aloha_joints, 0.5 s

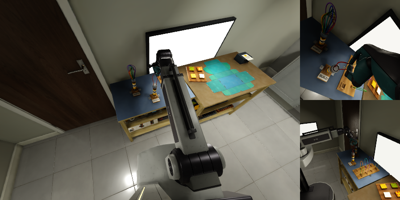R joints -5 98 41 2 -70 -8, 638 71 286, -14 -7 -99, 97 21 -15, 0, tips 18 40 104, 19 55 103, 7 33 79, -8 30 71, -18 31 63. Torso joints 705. Base. Camera 24 166 892, 55 -4 -84, -8 -100 0
[-0.090, 1.717, 0.041, 0.031, -1.227, -0.137, 0.00, 0.018, 0.040, 0.104, 0.019, 0.055, 0.103, 0.007, 0.033, 0.079, -0.008, 0.030, 0.071, -0.018, 0.031, 0.063, 0.705, 0.000, 0.000, 0.000]

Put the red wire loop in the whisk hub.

[-0.091, 1.701, 0.040, 0.025, -1.209, -0.126, 0.00, 0.017, 0.042, 0.103, 0.019, 0.054, 0.102, 0.007, 0.033, 0.078, -0.008, 0.030, 0.070, -0.017, 0.032, 0.064, 0.705, 0.000, 0.000, 0.000]
